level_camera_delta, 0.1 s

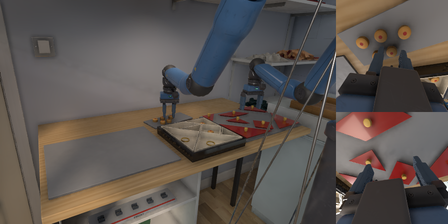R 461 352 1116, 0 100 0, 96 0 28, 94. L 17 393 1062, 0 100 -1, 99 0 13, 37. Base. Camera 438, 1 33 94, 100 -3 0

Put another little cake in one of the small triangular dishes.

R500500500 L500501500500500500500 B500500500
